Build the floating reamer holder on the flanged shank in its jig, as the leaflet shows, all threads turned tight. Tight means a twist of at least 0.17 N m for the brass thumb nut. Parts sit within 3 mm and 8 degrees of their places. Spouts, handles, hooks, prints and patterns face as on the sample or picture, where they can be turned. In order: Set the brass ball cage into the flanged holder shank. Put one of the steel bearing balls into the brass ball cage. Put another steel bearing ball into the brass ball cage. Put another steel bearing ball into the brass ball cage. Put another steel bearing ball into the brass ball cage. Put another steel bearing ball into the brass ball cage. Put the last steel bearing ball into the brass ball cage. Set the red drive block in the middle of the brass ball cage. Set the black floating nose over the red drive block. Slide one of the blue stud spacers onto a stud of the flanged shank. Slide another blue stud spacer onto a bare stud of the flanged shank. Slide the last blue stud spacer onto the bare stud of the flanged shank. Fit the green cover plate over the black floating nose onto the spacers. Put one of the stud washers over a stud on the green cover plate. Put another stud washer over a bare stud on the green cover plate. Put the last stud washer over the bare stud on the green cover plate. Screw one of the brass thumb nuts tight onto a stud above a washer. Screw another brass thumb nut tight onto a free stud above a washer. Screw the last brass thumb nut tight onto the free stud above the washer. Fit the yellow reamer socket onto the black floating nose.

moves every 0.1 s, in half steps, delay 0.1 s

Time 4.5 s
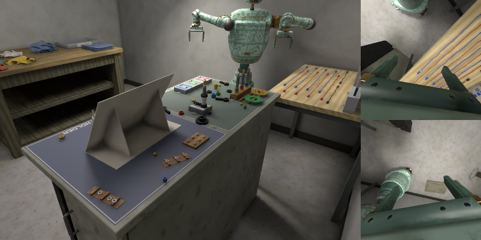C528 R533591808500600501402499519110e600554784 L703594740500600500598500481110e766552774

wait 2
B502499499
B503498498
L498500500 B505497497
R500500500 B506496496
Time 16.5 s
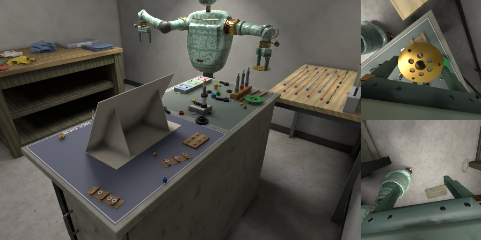C528 R419591799500600501421499561110e468554748 L622596617500600499509499400107e653555682

L416462546502492500500
L406482553500492500500
L404492557500494502500
L404498557502494502500
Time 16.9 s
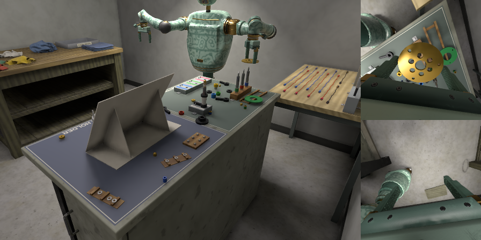C528 R419591799500600501421499561110e468554748 L603591628500600499514499401107e651555680

L404498557502492500500
L402498557502494500500
L402498557500494502500e460496474
L404498557500494502500
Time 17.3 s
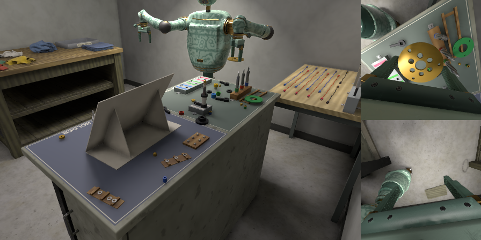C528 R419591799500600501421499561110e468554748 L582591640501600500520500402107e643555675

L404496557500494502500
L404498555502494500500
L404498555502494500500
L406496557500494502500
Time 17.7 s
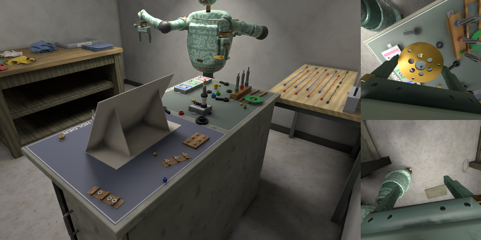C528 R419591799500600501421499561110e468554748 L562591652501600500524500403107e630554668

L406496557500494502500
L408496557500494502500
L406498557500492500500
L406498555500492500500
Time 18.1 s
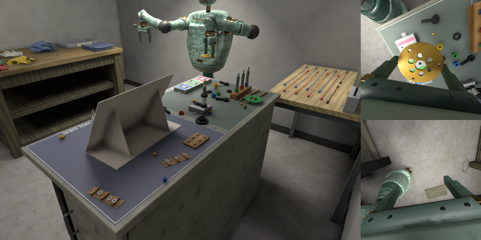C528 R419591799500600501421499561110e468554748 L541591664501600500529500404107e612552664

L408500553500494502500
L430522542500494502500e430518500
L456544528500494502500e454536502
L480546512e480534502
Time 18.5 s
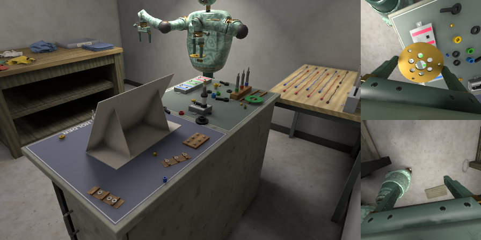C528 R419592800500600501421499561110e468554748 L526597673501600500534500406107e597554664

L496532502500498502500
L502516500
hold
hold
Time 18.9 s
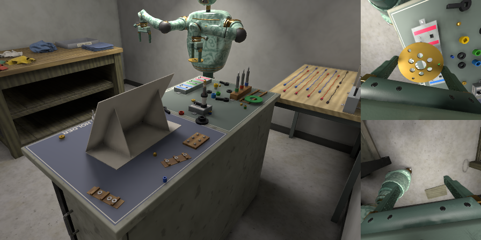C528 R419591799500600501421499561110e468554748 L525601673500600500535500406107e596558664

hold
hold
hold
L500496502
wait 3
B500498500
B501492501
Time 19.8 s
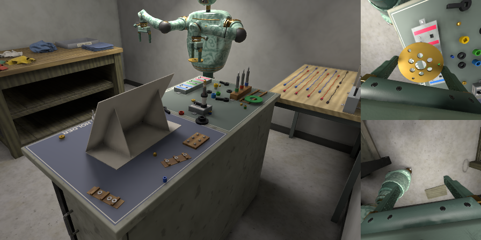C528 R419591799500600501421499561110e468554748 L525601673500600500535500406107e596558664

L500496502 B502483502
B503473503
B504465503
B505458504
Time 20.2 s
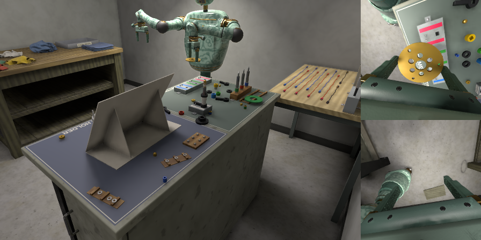C528 R410591804500600501420499561110e459554753 L517601678500600500536500407107e588558670

B506452505
B507446506
B507443506
B507441506
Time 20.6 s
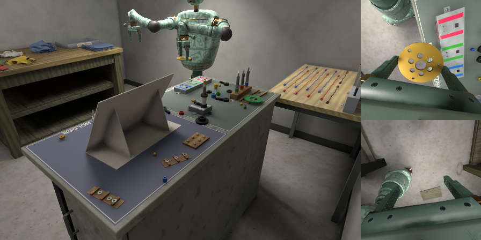C528 R389591813500600501419499559110e440554763 L499601689500600500537500407107e570558682

B507440506
B507440506
B507442505
B506446505
